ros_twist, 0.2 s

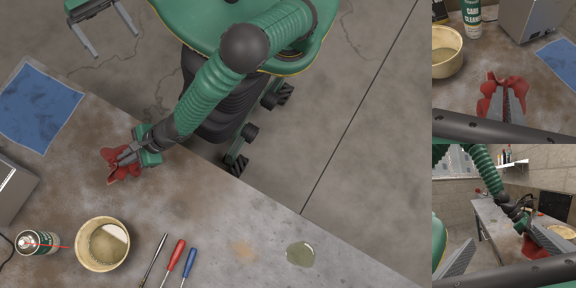R 332 -171 1214, 37 91 -21, 92 -33 19, 110. L 563 -28 1032, 50 -47 -73, -68 -73 0, 7. Camera 623 324 2240, -19 -13 -97, -53 85 0

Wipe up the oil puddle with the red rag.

right_twist: {linear: {x: 0.000, y: 0.000, z: 0.000}, angular: {x: 0.00, y: 0.00, z: 0.00}}
right_gripper: {position: 0.110}
left_twist: {linear: {x: -0.021, y: 0.232, z: 0.011}, angular: {x: 0.01, y: -0.02, z: 0.34}}
left_gripper: {position: 0.007}
